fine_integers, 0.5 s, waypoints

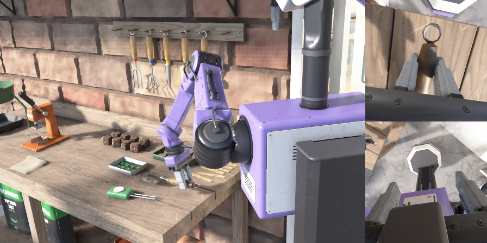R 415 -89 595, 0 0 -100, 0 -100 0, 94. L 476 275 46, -18 -20 -96, -71 70 -1, 29. Camera -827 431 770, 93 -11 -34, -14 -99 -7
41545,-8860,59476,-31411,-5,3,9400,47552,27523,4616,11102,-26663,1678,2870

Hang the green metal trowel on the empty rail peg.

41444,-8889,59517,-31407,-3,-18,9400,50545,23651,20681,13768,-22612,7762,0
